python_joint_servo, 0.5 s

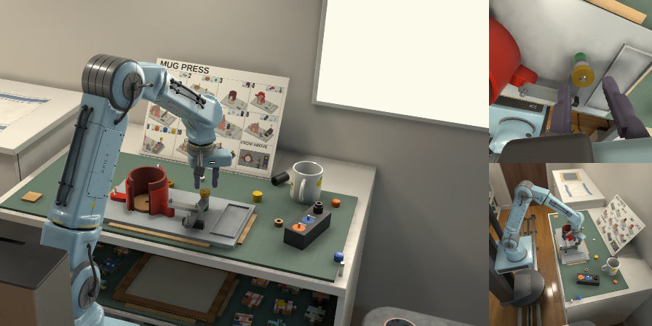R joints 7 23 -10 104 -12 64 -67, 519 -121 963, 0 1 -100, 50 -86 -1, 34. Torso joints 442. Base. Camera -823 -572 1762, 86 22 -46, 27 -96 5
arm.servo_j([0.128, 0.395, -0.176, 1.807, -0.203, 1.111, -1.175])
arm.gripper.move(0.034)
torso.move(0.442)
base.move(0.000, 0.000, 0.000)

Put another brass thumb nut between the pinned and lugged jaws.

arm.servo_j([-0.049, 0.496, -0.231, 1.681, -0.166, 1.149, -0.714])
arm.gripper.move(0.037)
